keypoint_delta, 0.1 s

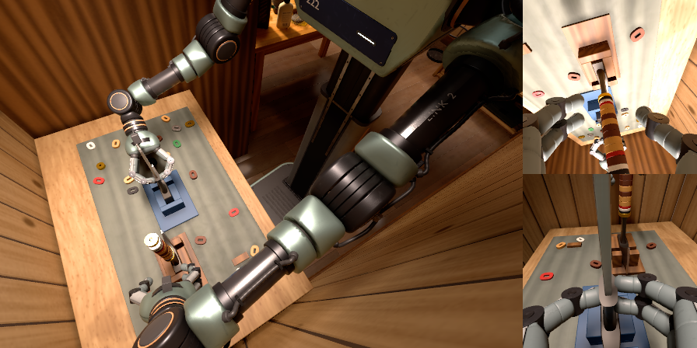R -236 644 319, 42 44 -79, -88 -1 -48, 5, tips 0 -12 129, 12 11 130, -12 9 131. L -146 570 59, -31 85 43, -94 -20 -29, 55, tips 0 37 146, 12 -36 147, -12 -36 147. Base. Camera 1547, 8 87 49, 100 -9 0

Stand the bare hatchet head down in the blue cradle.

R502502496494507501503507506t500518486i500488494m500486492 L499500500505501501497499499t500500500i500500500m500500500 B500500500
